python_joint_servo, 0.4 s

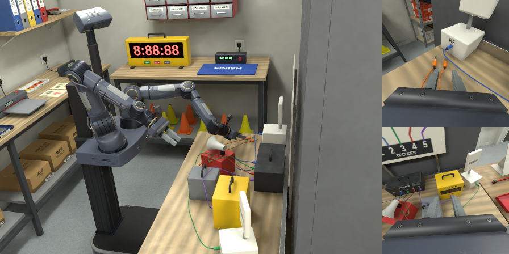R joints 53 1 38 120 75 -7 85, 505 -360 1151, 81 -14 -57, -17 -98 0, 32. L joints 18 85 41 67 39 -73 113, 717 241 866, 64 57 -52, 66 -75 -1, 32. Torso joints 587. Base. Camera 1005 -1769 1957, -26 86 -45, 97 25 -8
right.servo_j([0.926, 0.017, 0.670, 2.100, 1.315, -0.121, 1.488])
right.gripper.move(0.032)
left.servo_j([0.320, 1.479, 0.717, 1.168, 0.679, -1.282, 1.966])
left.gripper.move(0.032)
torso.move(0.587)
base.move(0.000, 0.000, 0.000)

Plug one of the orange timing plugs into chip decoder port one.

right.servo_j([0.926, 0.017, 0.670, 2.100, 1.317, -0.121, 1.487])
left.servo_j([0.323, 1.501, 0.711, 1.068, 0.681, -1.208, 1.920])
